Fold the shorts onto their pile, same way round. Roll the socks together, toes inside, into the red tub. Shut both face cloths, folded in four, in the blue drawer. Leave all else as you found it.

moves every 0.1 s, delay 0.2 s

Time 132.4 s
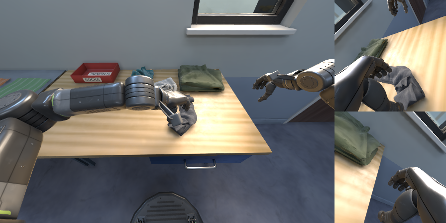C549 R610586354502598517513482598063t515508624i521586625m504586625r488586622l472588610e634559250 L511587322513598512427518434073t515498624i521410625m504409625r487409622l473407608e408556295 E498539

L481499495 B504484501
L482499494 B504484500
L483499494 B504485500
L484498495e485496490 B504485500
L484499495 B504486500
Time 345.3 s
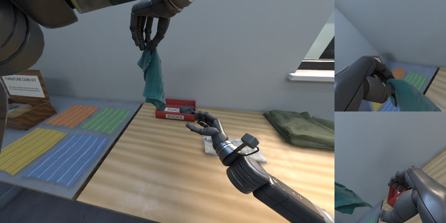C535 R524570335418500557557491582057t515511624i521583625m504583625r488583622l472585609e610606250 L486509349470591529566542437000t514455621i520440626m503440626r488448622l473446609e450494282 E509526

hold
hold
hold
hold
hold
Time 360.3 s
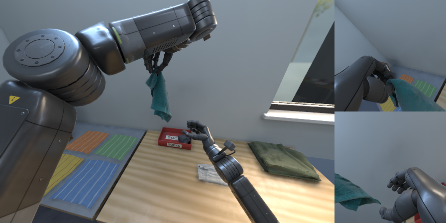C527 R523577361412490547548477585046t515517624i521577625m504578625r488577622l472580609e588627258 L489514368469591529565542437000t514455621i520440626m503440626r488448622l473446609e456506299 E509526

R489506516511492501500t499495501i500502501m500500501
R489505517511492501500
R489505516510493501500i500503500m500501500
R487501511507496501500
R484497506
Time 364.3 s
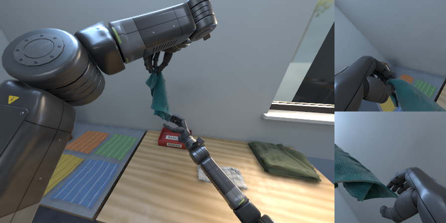C527 R500578376407479529535458584040t515520624i521575625m504575625r488575622l472577609e573618278 L489514368470591529565542437000t514455621i520440626m503440626r488448622l473446609e456506299 E509526

Rt500503500i500497500m500497500r500496500l500497500
Rt500504499i500498500m500499500l500497500
Rt499496501i500501501r500499500l500499500
Rt500499500i500499500r500499500l500499500
Rt500507499i500495499m500498500r500497500l500496500
R500498499t500502500i500496500m500497500l500497500
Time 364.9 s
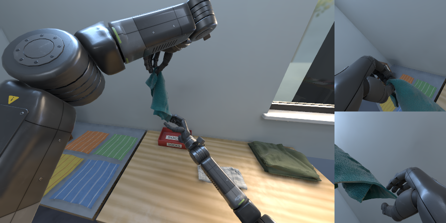C527 R500577376407479529535458584034t515524624i521572626m504574625r488572622l472574609e573618278 L489514368470591529565542437000t514455621i520440626m503440626r488448622l473446609e456506299 E509526

Rm500496500l500497500
Rt500498500i500501500m500500501r500498500l500498500
Rt501511497i500494498m500497499r500496500l500496500
Rt500500501i500499500m500498500r500500499l501500500
Rt500504499i500496499m500498499r500497500l500497500
Rt499494502i500503501m500501501r500499500l500499500
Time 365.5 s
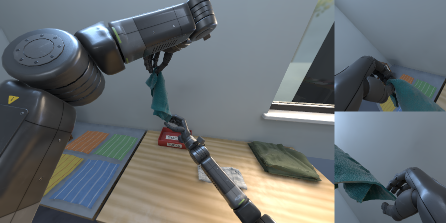C527 R500577376407479529535458584026t515528623i521567625m504571625r488567622l472569609e574618278 L489514368470591529565542437000t514455621i520440626m503440626r488448622l473446609e456506299 E509526

Rt500498500i500501500m500499500
Rt501509498i500497499m500498499r500498500l500498500
Rt500500501i500499500m500497500r500501500l500501500
Rt500504499i500499500m500499500r500498500l500498500
Rt499495501i500504501m500501501r500501500l500501500
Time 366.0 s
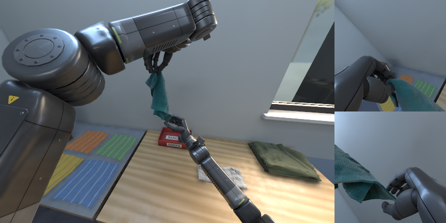C527 R500577376407479529535458584022t515530624i521566625m504568625r488565622l472567609e574618278 L489514368470591529565542437000t514455621i520440626m503440626r488448622l473446609e456506299 E509526

Ri500501501m500499501r500501500l500501500
R499498499t500499501i500498501m500497500r500499500l500499500
Ri500496500m500495500l500498500
R500498499t500504499i500498499m500498499r500495500l500495500
Rt500499500i500499500m500499500r500498500l500497500
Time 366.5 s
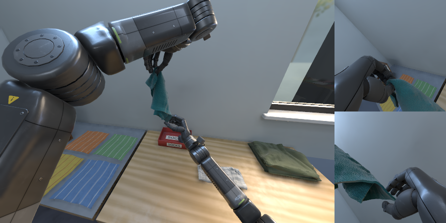C527 R500577376407479529535458584021t515530624i521565626m504565625r488565622l472567609e573618278 L489514368470591529565542437000t514455621i520440626m503440626r488448622l473446609e456506299 E509526

Rt500501500i500498500m500499500r500497500l500497500
Rt501508498i500495499m500497499r500497500l500497500
R499498499t500501500i500498500m500497500r500499500l500499500
Rt500505499i500497500r500497500l500497500
Rt499495502i500502501m500501501r499500500l501500500
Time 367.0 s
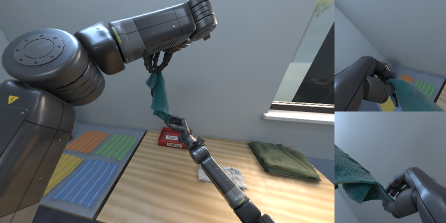C527 R500577376407479529535458584011t516535623i521560625m504562625r488560622l472562609e574618278 L489514368470591529565542437000t514455621i520440626m503440626r488448622l473446609e456506299 E509526

R500499499t500501500i500499500m500499500r500499500l500499500
Rt501512497i500493498m500496499r500497500l500497500
Rt500501500i500499500m500499500r501500500l500501500
Rt501506498i500496499m500498499r500497500l500497500
Rt502515494i499492497m500496498r500497500
R500498499t503526488i499485494m500492497
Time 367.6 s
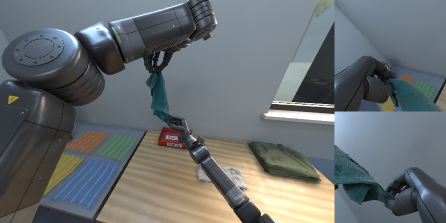C527 R500577376407479529535458584003t516539623i521557625m504559625r488557622l472559609e573618278 L489514368470591529565542437000t514455621i520440626m503440626r488448622l473446609e456506299 E509526

Rt503527486i499485493
Rt504527486i499484493m501494498l500499500
Rt504527486i499483493r500499500l500498500
hold
Rt504527486i500482493m500494497r500499500
Ri499481493m500493497r500499500l501499500
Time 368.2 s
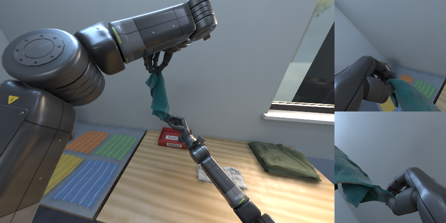C527 R500577376407479529535458584000t515542622i520558625m505555624r488554622l472556609e574618278 L489514368470591529565542437000t514455621i520440626m503440626r488448622l473446609e456506299 E509526

Rt504527486r500499500
Rr500499500l500499500
Rt505527486i500481492r500499500
Ri500480492r500499500l500499500
Rm500492497
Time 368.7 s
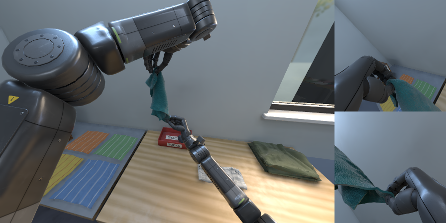C527 R500577376407479529535458584000t514543622i519558625m504555624r488553622l473554609e574618278 L489514368470591529565542437000t514455621i520440626m503440626r488448622l473446609e456506299 E509526

Rr500499500
R500498499500500499500t506527486l500499500 L499499499
R504495497499501494500 L495503500500505500500e485498500
R508492496499502488500i502480491 L490507502500511500500e470495499
R510490495499502484500m501491496r500499500 L485510502500514499500e461497500
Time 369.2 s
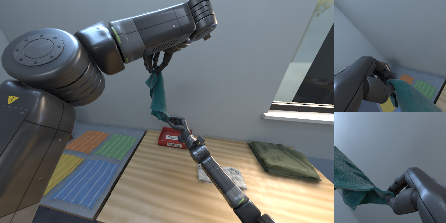C527 R500577376406479529535458584000t512544622i518557626m504556624r488551622l473553609e574618278 L489514368470591529565542437000t514455621i520440626m503440626r488448622l473446609e456506299 E509526

R510489494499503483500 L485512502500514499500e461502502
R510489494499503482500i499480491 L486513503500514499500e462506503
R510489495499503483500 L487514503499514500500e464508503
R510489495499503483500 L488515503499514500500e465510502
R509489495499502483500m501490496 L488515502500514500500e465511501
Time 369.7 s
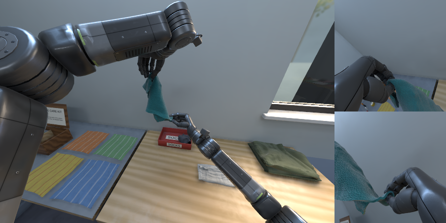C527 R505573375406505533527452583000t513545622i522557626m504556625r488550622l472553609e589608280 L484520370477591535550542424000t514455621i520440626m503440626r488448622l473446609e438506299 E509526

R508489494498502483500 L488516502500514499500e466513501
R508489495498503484500l500499500 L488517501499514499500
R507490495499503484500 L489518501499514500500
R507489495499503483500e517452503 L489519501500515500500e468522501
R507489495499503483500 L489519501500515500500
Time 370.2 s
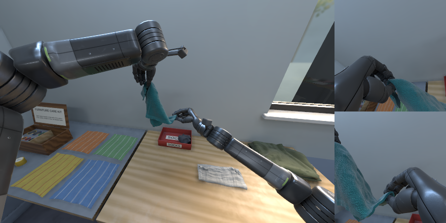C527 R510570373413532537516448584000t514545622i523556625m504556625r488550622l472553609e603588283 L478529372487591539530541414000t515455621i520440626m503440626r488448622l473446609e421512300 E509526

R507488495499503483500 L488521500499514499500
R507488494499502483500 L488522500499514500500
R507487494498503483500 L488524500499514500500
R507487494498503483500 L489526500499514500500
R506487494499503483500 L489528500499514500500
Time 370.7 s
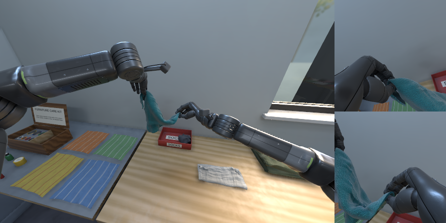C527 R515565371430559541504446584000t514545622i523556625m504556625r488550622l472552609e610561284 L472541373498592540504540408000t516455621i520440626m503441626r488448622l473446609e402525298 E509526

R507488495499502483500e497462498 L489529501499515500500e475523491
R505488495498502483500e494463498 L490529501499515499500e477521490
R505488496499503483500e492467499 L492528500500514499500
R503490496499503483500 L493528500500514500500
R502491497499503483500 L495527500499514500500
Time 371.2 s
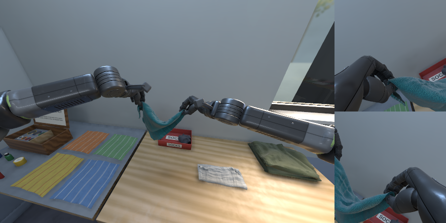C527 R519560369450576542493449586000t514545622i523556625m504556625r488550622l472552609e609546283 L468554374507592538483538409000t517455621i520439626m503442626r488448622l473446609e392535295 E509526

R500492497499503483500 L497525500499514500500
R500494498499503488500 L499524499499511500500
R500495498499501493500 L502524499499507500500
R501496499499501496500 L505523498499505500500
R501496499500501496500 L508522498500504501500e500506502
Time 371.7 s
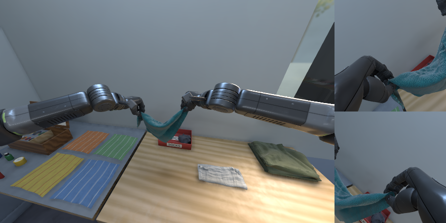C527 R520557368475587542484453587000t514545622i523556625m504556625r488550622l472552609e603534284 L466568374515593534463538415000t517455621i520439626m503442625r488448622l473446609e385544291 E509526

R501495499500501496500 L510521498500504501500e503503504
R501496498500500496500 L512521497500504500500
R500497498500500497500 L514521496499504500500
R500497498500500497500 L515521496499504501500
R500496499500501497500 L517521497500504501500
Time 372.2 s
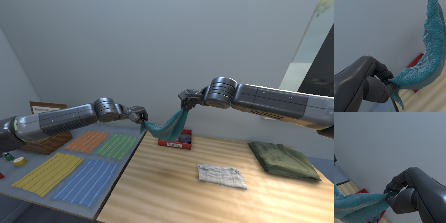C527 R520556368483589542482455588000t514545622i523556625m504556625r488550622l472552609e601531284 L469581374517593532456536418000t518455621i520439626m503443625r488448622l473446609e385547293 E509526

R501497499500501496500 L519519496500504500500
R500498499500501496500 L521518496499504500500
R500498498500501497500 L521517496499504500500
R500498498500500498500 L515512497
hold
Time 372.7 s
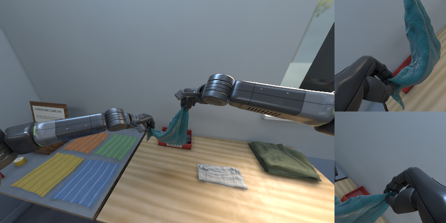C527 R520555368489590542480457588000t514545622i523556625m504556625r488550622l472552609e598529285 L478591372519594529450535421000t518455621i520439626m503443625r488448622l473446609e389551297 E509526

L502499498
hold
hold
L500499499
R502499499
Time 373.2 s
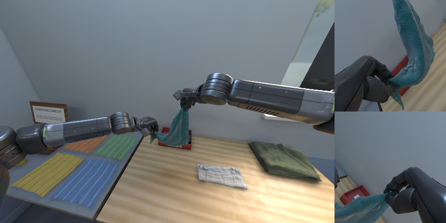C527 R520555368490590542479457588000t514545622i523556625m504556625r488550622l472552609e598528285 L482595372520594528448535422000t518455621i520439626m503443625r488448622l473446609e391552299 E509526

L501499499
R502499499 L502499499
hold
hold
hold
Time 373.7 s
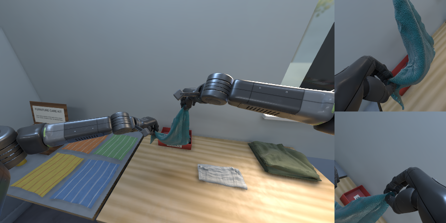C527 R520555368490590542479457588000t514545622i523556625m504556625r488550622l472552609e598529285 L482595372520594528448535422000t518455621i520439626m503443625r488448622l473446609e391552299 E509526

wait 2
L502500499500500501500i500521492
Lt500483492i500517494m501506497r500498500l499498500
L503501498499501501500t498498500i501508498m501501499r500495500l499495500
L504501498t497510503i501502499m501497500r500492500l500494500
L504500498t496514503i501499499m501495500r500491500l500493500
L504500498499500501500i500500499m501497500r500496500l500496500
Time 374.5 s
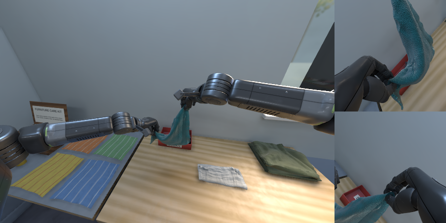C527 R520555368490590542479457588000t514545622i523556625m504556625r488550622l472552609e598529285 L482596372519594527448533422001t518456622i521439626m503442625r488445622l472443609e392552300 E509526

L504501498t498511501i500494500m500494500r500494500l500493500
L504501499t500503500i500498500m500498500r500498500l500497500
L503501499t500505500i500494500m500495500r500494500l500493500
L503500499499500501500t501501500i500498500m500498500r500497500l500497500
L503501498t500505500i500494500m500494500r500494500l500494500
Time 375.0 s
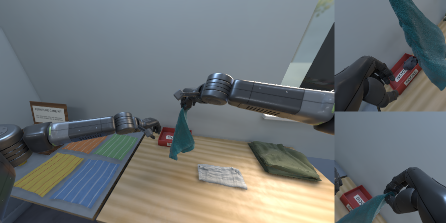C527 R520555368490590542479457588000t514545622i523556625m504556625r488550622l472552609e598529285 L484597372518595526447532421020t515471625i521437625m504436625r488436622l472434609e393552301 E509526

L504501498499500501500t500502500i500498500m500498500r500498500l500498500
L504501498t500506500i500494500m500494500r500494500l500494500
L504500499t500502500i500498500m500498500r500498500l500498500e505495503
L503500499499500501500t500506500i500494500m500494500r500494500l500494500e503496502
L503500498t500502500i500498500m500498500r500498500l500498500e503497502
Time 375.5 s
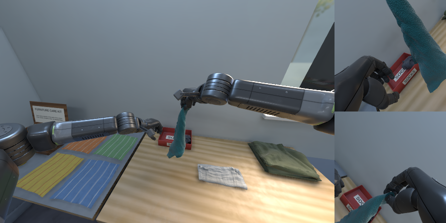C527 R520555368490590542479457588000t514545622i523556625m504556625r488550622l472552609e598529285 L485598371517595525447530421031t515476625i521430625m504430625r488429622l472427609e395552302 E509526

L503502498t500507500i500493500m500494500r500494500l500494500e503499502
L502501499499500499500t500502500i500498500m500498500r500498500l500499500e501501501
L495498500498500494500t500507500i500494500m500494500r500494500l500494500
L487494501498500488500
L482494501497499485500m500496500
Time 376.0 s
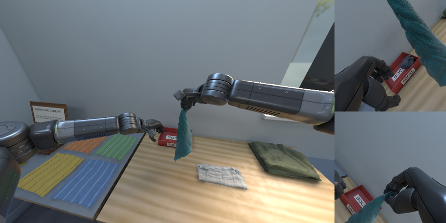C527 R520555368490590542479457588000t514545622i523556625m504556625r488550622l472552609e598529285 L486599371519596523447529420044t515483625i521424625m504424625r487423622l472421609e395552302 E509526

L482493501497499484500
L482494501497500484500
L483494502498500484500
L483494502498500484500
L484494502498500484500
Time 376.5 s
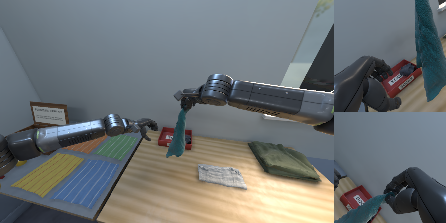C527 R520555368490590542479457588000t514545622i523556625m504556625r488550622l472552609e598529285 L479596372542589519456538418052t514487625i521420625m504420625r487420622l472418609e387556296 E509526

L483494501497500484500
L485495501497500484500
L490501500497500483500
L495509499498500482500
L499513497498500483500
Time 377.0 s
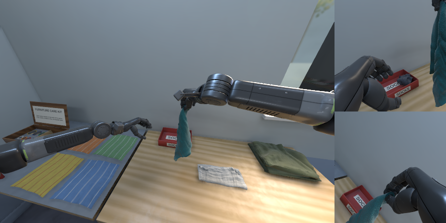C527 R520555368490590542479457588000t514545622i523556625m504556625r488550622l472552609e598529285 L471593374566574515468545416052t514487625i521420625m504420625r487420622l472418609e381561289 E509526

L500513497497500483500
L501513497497500483500
L500513497497500483500
L499513497498500482500e514553486
L499513497498499482500e519554485
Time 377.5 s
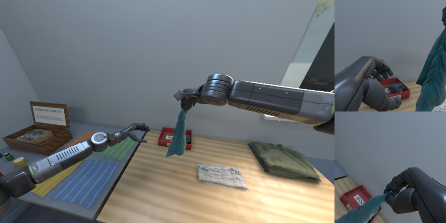C527 R521555368490590542479457588000t514545622i523556625m504556625r488550622l472552609e598529285 L471599373585552512483548414052t514487625i521420625m504420625r487420622l472418609e381583284 E509526

L499514497497499482500e523553484
L500513498497500483500e527548485
L500514497497500483500e531545486
L500514497497500483500e533541486
L500514497497500482500e536538487
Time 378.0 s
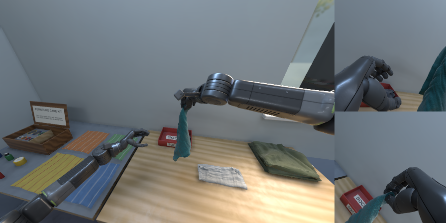C527 R521555368490590542479457588000t514545622i523556625m504556625r488550622l472552609e598529285 L470605372597524511498547412052t514487625i521420625m504420625r487420622l472418609e391608276 E509526

L501513498498500484500e535532489
L501508498499500490500
hold
L500498499500500499500
hold
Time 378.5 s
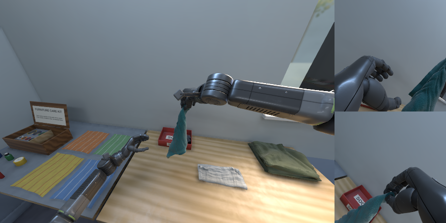C527 R520555368490590541479457588000t514545622i523556625m504556625r488550622l472552609e598529285 L470611371599500510509543410052t514487625i521420625m504420625r487420622l472418609e406625270 E509526

hold
hold
hold
L502498498
hold
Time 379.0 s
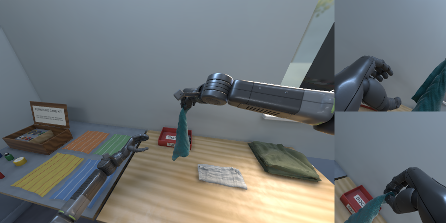C527 R520555368490590542479457588000t514545622i523556625m504556625r488550622l472552609e598529285 L470611371599499510510543410052t514487625i521420625m504420625r487420622l472418609e407626270 E509526

hold
L501498499
hold
hold
L501499499
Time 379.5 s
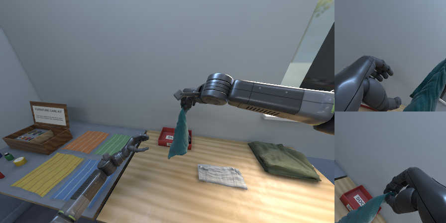C527 R520555368490590542479457588000t514545622i523556625m504556625r488550622l472552609e598529285 L470610371599499510510543410052t514487625i521420625m504420625r487420622l472418609e407626270 E509526

hold
hold
hold
hold
hold
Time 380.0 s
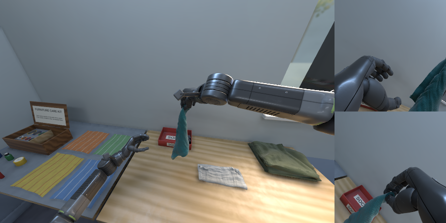C527 R520555368490590542479457588000t514545622i523556625m504556625r488550622l472552609e598529285 L470611371599500510510543410052t514487625i521420625m504420625r487420622l472418609e407626270 E509526

hold
hold
hold
hold
hold
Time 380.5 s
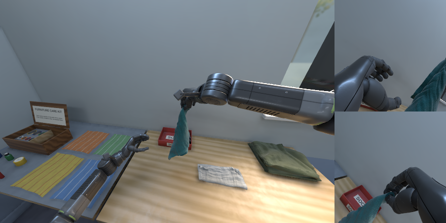C527 R520555368490590542479457588000t514545622i523556625m504556625r488550622l472552609e598529285 L470611371599500510510543410052t514487625i521420625m504420625r487420622l472418609e407626270 E509526

hold
hold
hold
hold
hold
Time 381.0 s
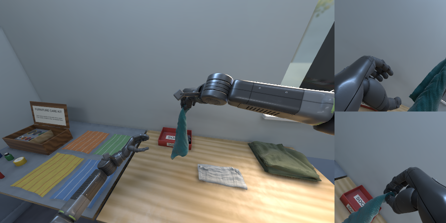C527 R520555368490590542479457588000t514545622i523556625m504556625r488550622l472552609e598529285 L470611371599500510510543410052t514487625i521420625m504420625r487420622l472418609e407626270 E509526

hold
hold
hold
hold
hold
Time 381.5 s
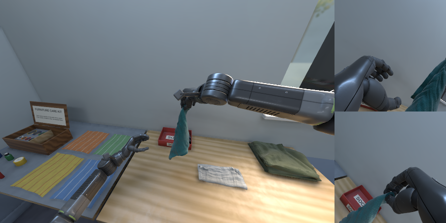C527 R520555368490590542479457588000t514545622i523556625m504556625r488550622l472552609e598529285 L470611371599500510510543410052t514487625i521420625m504420625r487420622l472418609e407626270 E509526

hold
hold
hold
hold
hold
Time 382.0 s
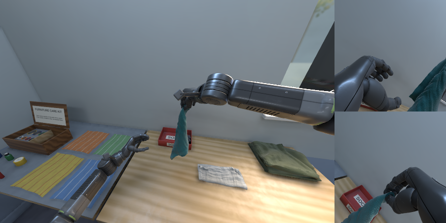C527 R520555368490590542479457588000t514545622i523556625m504556625r488550622l472552609e598529285 L470611371599500510510543410052t514487625i521420625m504420625r487420622l472418609e407626270 E509526

hold
hold
hold
hold
hold
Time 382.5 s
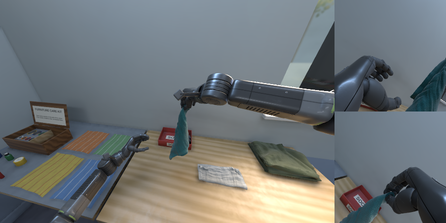C527 R520555368490590542479457588000t514545622i523556625m504556625r488550622l472552609e598529285 L470611371599500510510543410052t514487625i521420625m504420625r487420622l472418609e407626270 E509526

hold
hold
hold
hold
hold
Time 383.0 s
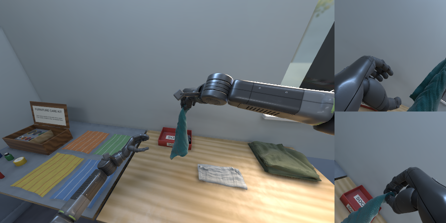C527 R520555368490590542479457588000t514545622i523556625m504556625r488550622l472552609e598529285 L470611371599500510510543410052t514487625i521420625m504420625r487420622l472418609e407626270 E509526

hold
hold
hold
hold
hold
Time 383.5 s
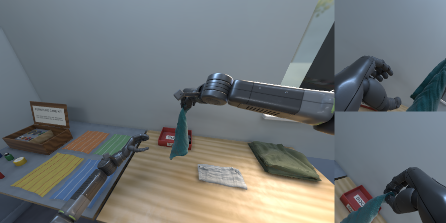C527 R520555368490590542479457588000t514545622i523556625m504556625r488550622l472552609e598529285 L470611371599500510510543410052t514487625i521420625m504420625r487420622l472418609e407626270 E509526

hold
hold
hold
hold
hold
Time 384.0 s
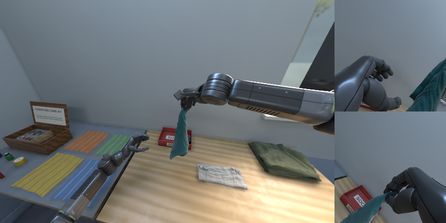C527 R520555368490590542479457588000t514545622i523556625m504556625r488550622l472552609e598529285 L470611371599500510510543410052t514487625i521420625m504420625r487420622l472418609e407626270 E509526

hold
hold
hold
hold
hold
hold
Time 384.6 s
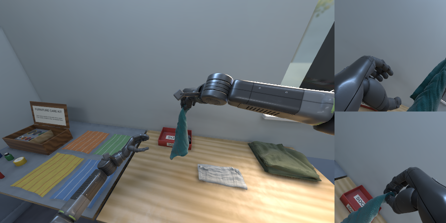C527 R520555368490590542479457588000t514545622i523556625m504556625r488550622l472552609e598529285 L470611371599500510510543410052t514487625i521420625m504420625r487420622l472418609e407626270 E509526

hold
hold
R501498497500496500500
R500498497500491500500e506500496
R500499496500488500500
